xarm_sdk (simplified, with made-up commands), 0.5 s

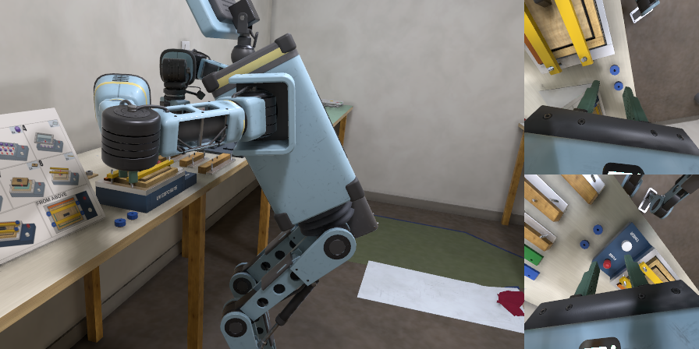R 349 -93 947, 0 -1 -100, -68 73 -1, 46. L 378 242 917, 1 0 -100, -73 68 -1, 43. Base. Camera 0 1232 1250, 4 -95 -29, -100 -6 6
right.set_servo_cartesian([348.5, -92.8, 947.3, -179.7, -0.3, -136.8])
right.set_gripper_position(354)
left.set_servo_cartesian([377.9, 242.4, 917.4, -179.5, 0.2, -133.0])
left.set_gripper_position(331)
base.move(0.0, 0.0, 0.0)

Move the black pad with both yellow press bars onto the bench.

right.set_servo_cartesian([378.3, 34.3, 955.8, -179.6, -0.2, -178.9])
right.set_gripper_position(412)
left.set_servo_cartesian([394.2, 243.5, 941.6, -179.8, 0.4, -176.8])
left.set_gripper_position(366)
